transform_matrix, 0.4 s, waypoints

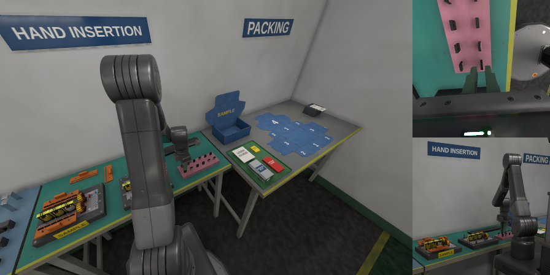R 422 -223 74, 0 0 -100, -100 1 0, 14. Base. Camera -95 -47 701, 67 -41 -62, -52 -85 0
matrix: -0.005 -1.000 0.000 0.422 -1.000 0.005 0.001 -0.223 -0.001 0.000 -1.000 0.074; gripper: 0.014
base: 0.000 0.000 0.000

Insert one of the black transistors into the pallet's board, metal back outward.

matrix: -0.010 -1.000 0.000 0.422 -1.000 0.010 -0.003 -0.224 0.003 0.000 -1.000 0.048
